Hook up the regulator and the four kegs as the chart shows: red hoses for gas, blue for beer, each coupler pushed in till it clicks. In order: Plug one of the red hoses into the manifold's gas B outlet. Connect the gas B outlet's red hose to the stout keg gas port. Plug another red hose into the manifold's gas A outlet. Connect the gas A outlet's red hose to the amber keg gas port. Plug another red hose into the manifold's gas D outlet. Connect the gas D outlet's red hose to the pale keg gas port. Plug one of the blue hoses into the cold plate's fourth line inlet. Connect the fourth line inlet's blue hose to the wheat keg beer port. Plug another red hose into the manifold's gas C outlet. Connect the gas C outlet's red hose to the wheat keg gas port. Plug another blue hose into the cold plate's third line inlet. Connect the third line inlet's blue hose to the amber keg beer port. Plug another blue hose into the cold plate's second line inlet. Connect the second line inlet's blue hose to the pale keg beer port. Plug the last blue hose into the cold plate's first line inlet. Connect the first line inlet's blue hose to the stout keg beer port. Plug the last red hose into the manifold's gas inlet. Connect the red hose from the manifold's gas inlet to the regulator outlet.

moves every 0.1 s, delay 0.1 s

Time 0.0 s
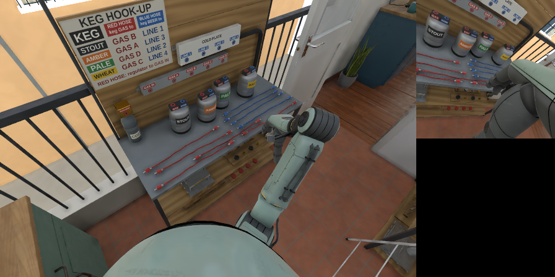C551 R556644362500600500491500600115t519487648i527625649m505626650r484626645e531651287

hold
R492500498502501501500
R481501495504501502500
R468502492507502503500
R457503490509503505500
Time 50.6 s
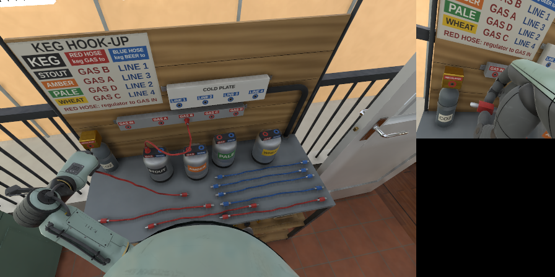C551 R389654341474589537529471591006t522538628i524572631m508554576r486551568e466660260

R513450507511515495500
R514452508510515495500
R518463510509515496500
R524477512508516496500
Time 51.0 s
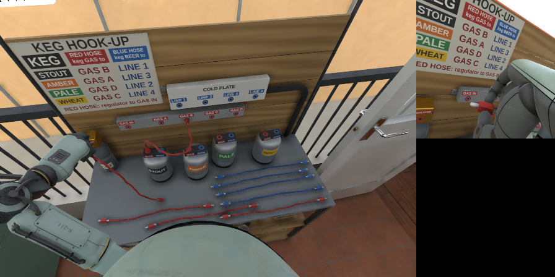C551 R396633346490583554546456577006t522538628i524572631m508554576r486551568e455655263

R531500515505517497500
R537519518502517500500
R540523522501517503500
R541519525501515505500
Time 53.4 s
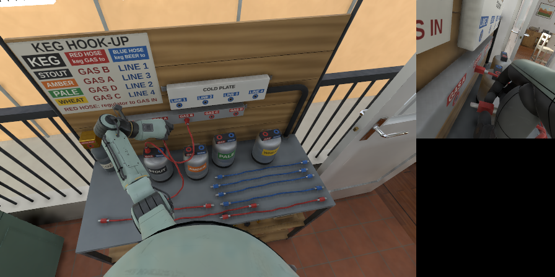C551 R447672397511591540598482513006t522538628i524572631m508554576r486551568e460643297

hold
hold
hold
R500500499504503500500
R500501498508505501500
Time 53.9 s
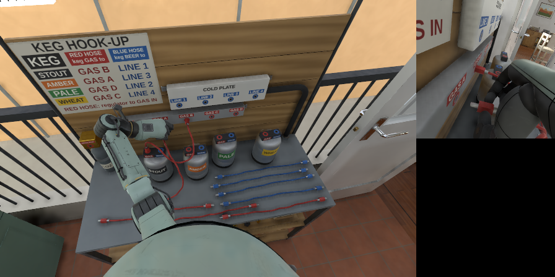C551 R447672397511591540598483513006t522538628i524572631m508554576r486551568e460643297

R500502498509505501500
R500502498508504500500
hold
R500500500501501500500
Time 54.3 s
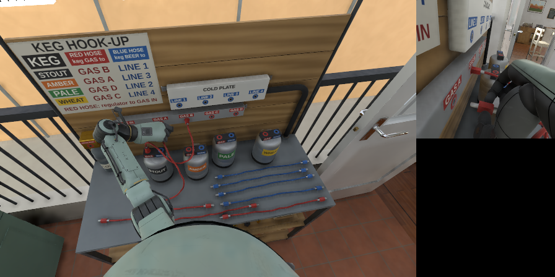C551 R447672397513585550598482504006t522538628i524572631m508554576r486551568e460644295

hold
hold
R498499509495501499500
R497498518491502499500
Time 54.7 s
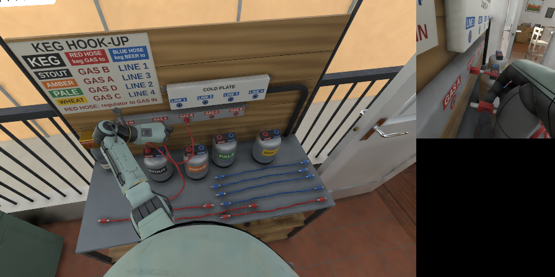C551 R447672397514585551598482503006t522538628i524572631m508554576r486551568e460644295

R497498518493502499500
R498500513
R499499508499500500500
R499499505501499501500
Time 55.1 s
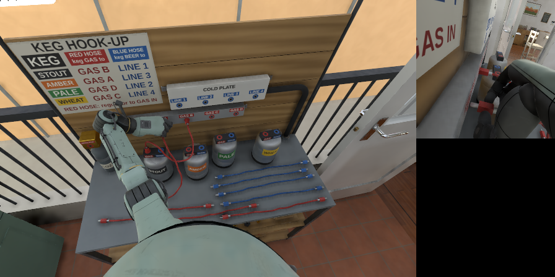C551 R446672403517589543598481502006t522538628i524572631m508554576r486551568e456635304

R500500504506498502500
R500501504510498502500
R500500503507499501500
hold
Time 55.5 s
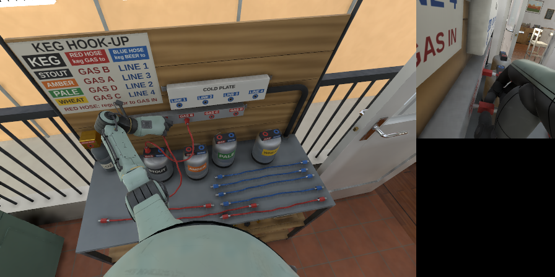C551 R446672406514586549598483503006t521538628i524572631m508554576r486551568e457637303

hold
hold
hold
hold
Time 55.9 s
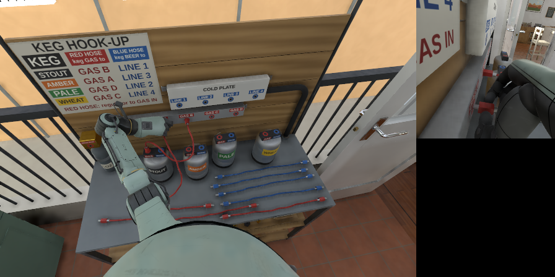C551 R446672406514585551598483502006t521538628i524572631m508554576r486551568e457638302

R497499504500504500500t504514494i503485492
R496499506499507500500t504520491i504481489
R496499507499506500500t504520490i504480488
R497499508500504500500t504521490
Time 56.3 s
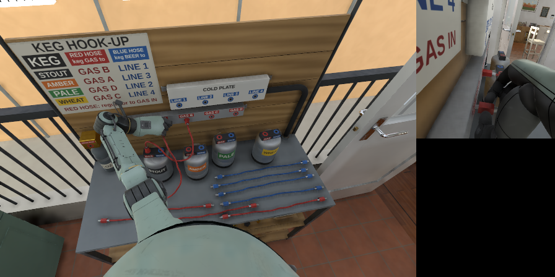C551 R445672407517585550598483497005t521539628i524572631m508554576r486551568e455634305

R497499509501503501500t505520490
R496500510501502501500
R496500509500501500500
hold
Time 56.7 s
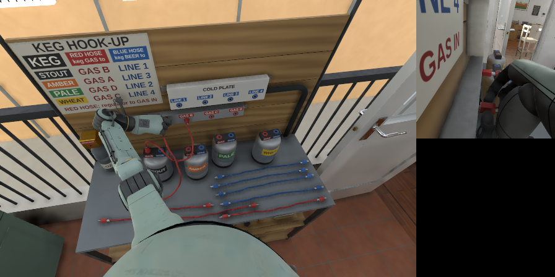C551 R444672409519585550598483492003t519540627i525572630m508554576r486551568e452629309

R498500502
R499500500499498500500
R500500498499498500500
R501500496500498500500
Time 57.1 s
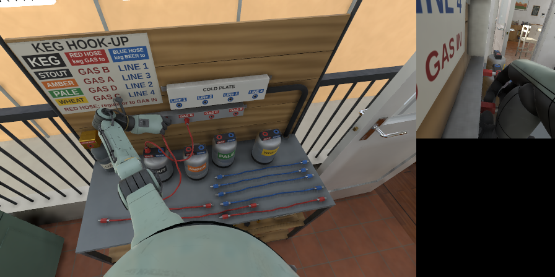C551 R444672408519585549598483493003t519541627i526572630m508554576r486551568e453629308

hold
R501500497
hold
hold
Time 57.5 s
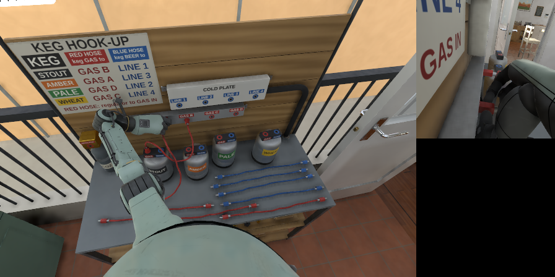C551 R445672408518585550598483495004t521540628i526571630m508554576r486551568e454632306

R500500499t502510496i501489495
R501499501t499500500i500499500
Rt500499500i500501500
R501500500500499500500
R502502496499494500500t501500499i500501499
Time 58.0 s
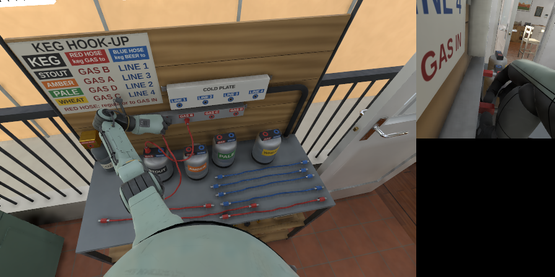C551 R445672408518585550598483494006t519538628i526572631m508554576r486551568e454631307

R504502491498488500500t501499499
R505502487497485500500t500496500i500504500
R505501488498486499500t500496501i500504500
R503501494499492499500t500497500m500500501r500500501
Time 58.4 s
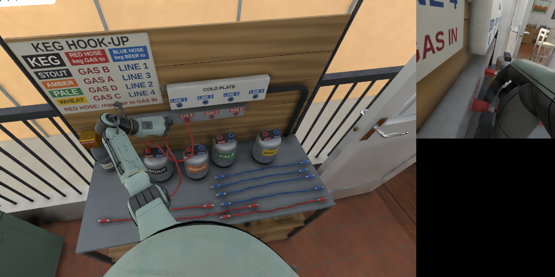C551 R446672405510587549598483510009t521536628i526575630m508554576r486551568e459640300

R500501499t501500500i499502500m500499506r500498505
Rt501501500i498501500m500498509r501497508
Ri498500500m500498509r501498508
Rt501501501i499498500m500500508r500499507
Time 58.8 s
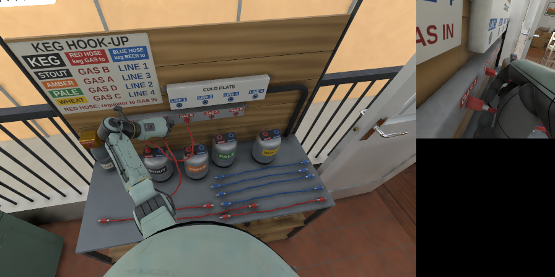C551 R446673403507587549597482517012t521534628i525578630m508553582r486549573e462644296

Rt501504500i500495500
Rt501505500i500495500
R500500500i500495500m500500501
Rt500502500i500495500
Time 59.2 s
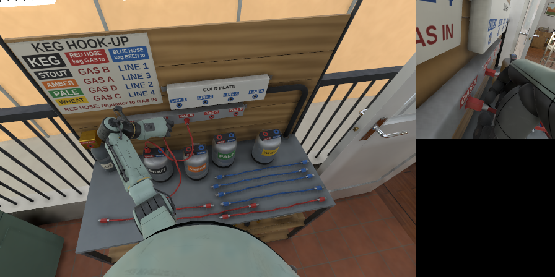C551 R446673403507587549597482517007t522537629i524574631m508553589r486548579e461644296

Rt500501500i501495500
Rt500501500i501495500
Rt500503500i501495500
Rt500504500i500499500
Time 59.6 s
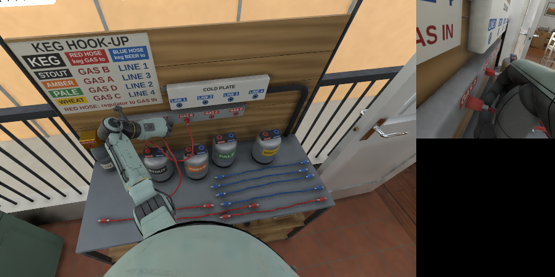C551 R446673403508587549597482517001t523540629i525568631m508553590r486548580e461644296

Rt499500500i500499499
Rt501508496i502491495m500500498r500500498
Rt502515492i503484491m500499496r500500496
Rt502516492i503484491
Rt502516492i503484491m500500496r500500496
Rt502518491i503483490m500500496r500500497
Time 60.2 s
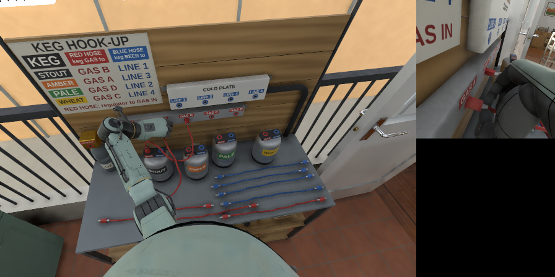C551 R446673403508587549597482517000t522542628i525566630m508552586r486548576e461644296

Rt502519490i504482489m500500496r500500497
Rt503521488i505480487m500500496r500501497
Ri504480487m500500496r500501497
Rm500500496r500501497
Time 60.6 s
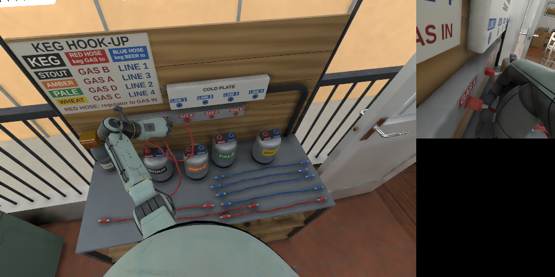C551 R446673403508587549597482517000t522543628i525566631m508552582r486549572e462644296

R499499503
R499498505m500501497r500501498
R498498508
R498499510
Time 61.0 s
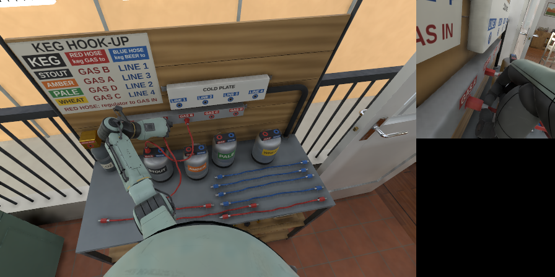C551 R446673404508587548597482517000t522543628i525566631m508552577r486550569e461644297

Rm500501499r500502499
hold
R499499507
R499499504
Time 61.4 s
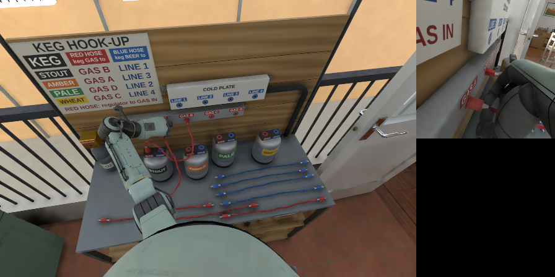C551 R446673404508587548597482517000t521543628i525566631m508554576r486552568e461643298

R500499501
R500499499
R500499499
hold
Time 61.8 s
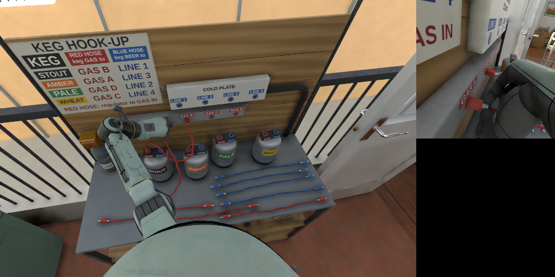C551 R446673403508587549597482517000t522543628i525566631m508554576r486552568e462644296

R500499499
hold
Rt503520489
Rt502513493i502487492m500499503r500499502
Rt501501498i500502497m500499507r500497508
Rt499491500i497511499m500499512r500498508
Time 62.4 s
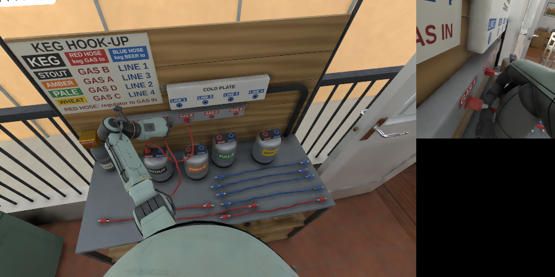C551 R447673402508587548597482517000t523543628i527566631m508554576r486552568e462644296

Rt498489501i492514499m500500511r500499507
R499499501t499488502i496513501r500499506
Rt500495501i498505501r500499504
Rt500499500
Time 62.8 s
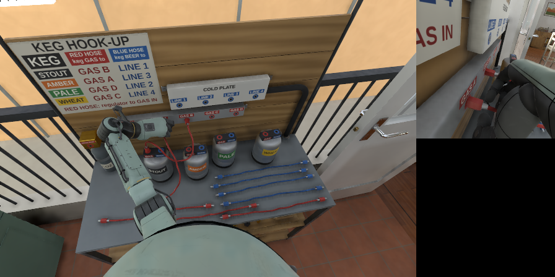C551 R446672403508587549597482517014t522533629i524579630m508553589r486549578e462644296

R501500500t501502499i500499500
Rt500501500
Rt500501500
hold
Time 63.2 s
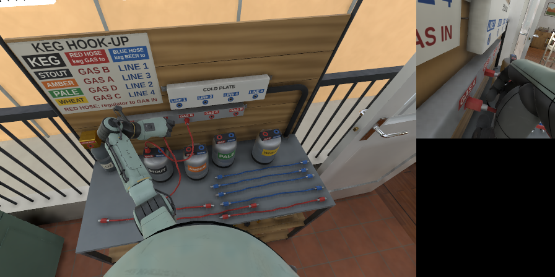C551 R446672403508587549597482517015t522533629i523580631m508553589r486549580e462644296

R500498499
R499489497
R498479494
R497469492503500501500
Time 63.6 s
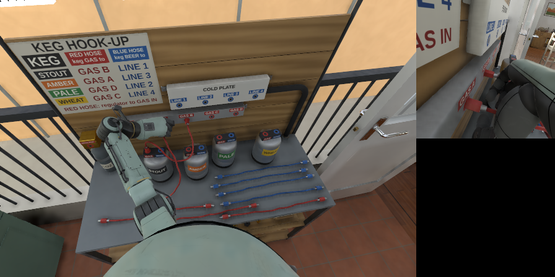C551 R446670402507587549597482517014t522533629i523580630m508553589r486549580e461644296

R498463491506500501500
R499459488510499502500
R500459485514498502500
R500469475514496502500
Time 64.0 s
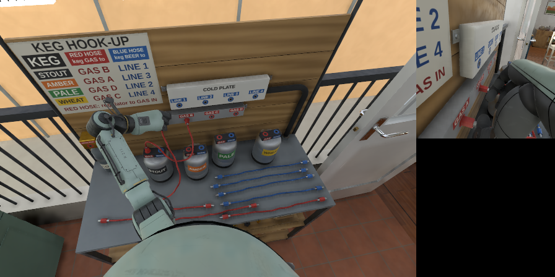C551 R445654398505582557597483516014t522533629i523580630m508553589r486549580e461646293

R499481465513493502500
R499490458511490502500
R498496453510488502500
R498499451509488501500
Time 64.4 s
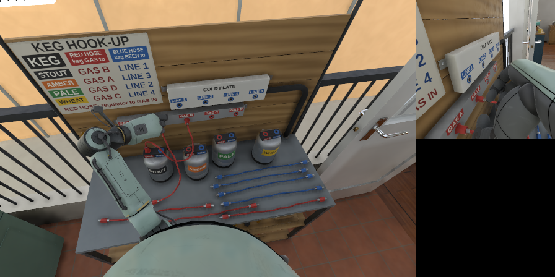C551 R444643385495570571596483524014t522533629i523580630m508553589r486549580e468656278

R498500450508488501500
R500504453504486499500
R502509457498485497500
R504512466493486495500
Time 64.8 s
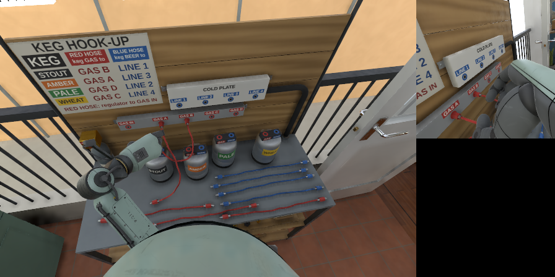C551 R443643363480562576589480540014t522533629i523580630m508553589r486549580e483664258

R505515475489487493500
R505516481486488492500
R506516483486489492500
R506516484486489493500
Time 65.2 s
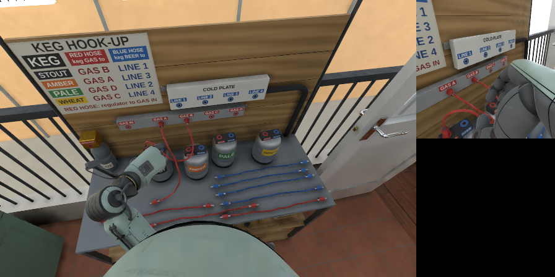C551 R445649350472575561577480560014t522533629i523580630m508553589r486549580e492666249

R506515485486489493500
R506516486487488493500
R506517486487487494500
R506517487488487496500
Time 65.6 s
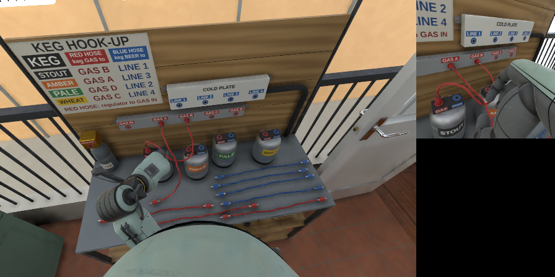C551 R448657342473588539563486576014t522533629i523580630m508553589r486549580e495667247

R506516488489486497500
R506517488489485497500
R506518489489485497500
R506518490490484499500
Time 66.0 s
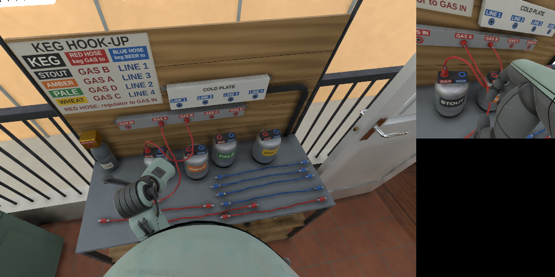C551 R450665336472595517544497590014t522533629i523580630m508553589r486549580e498667244

R505519491491484500500
R505520492492483501500
R506521493494483502500
R506522495496483504500
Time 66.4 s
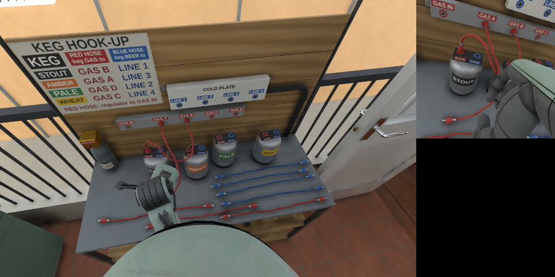C551 R453674331471596495520511597014t522533629i523580630m508553589r486549580e500667241

R505522497497483506500
R504523499498483506500
R504524501500483507500
R505527502502484508500
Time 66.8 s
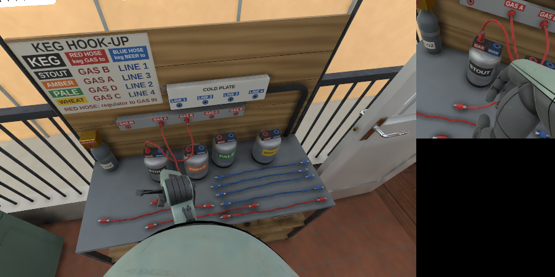C551 R454684328467593482492516598014t522533629i523580630m508553589r486549580e500666235

R505530504503485509500
R505531506505486509500
R505531508507488509500
R504525507506492508500
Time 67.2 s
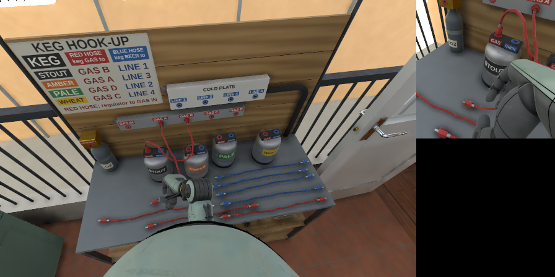C551 R456696330460589477466509594014t522533629i523580630m508553589r486549580e499666233

R502517505504495505500
R501509502502498502500
hold
hold
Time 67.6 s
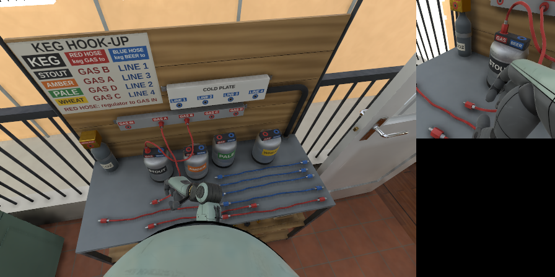C551 R457704332455586478457500591014t522533629i523580630m508553589r486549580e498666234

R500500500
hold
R495505503501502498500
R488513507502505495500
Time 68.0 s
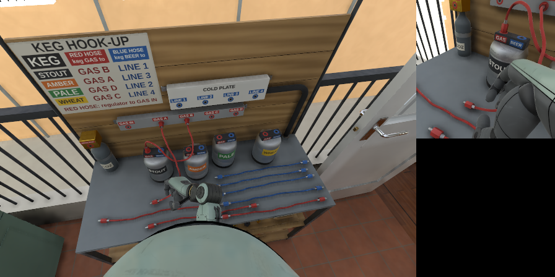C551 R457705333455587479458500591014t522533629i523580630m508553589r486549580e498666233

R483518509502508493500
R481520511503509492500
R481521512503510491500
R481521512503510491500
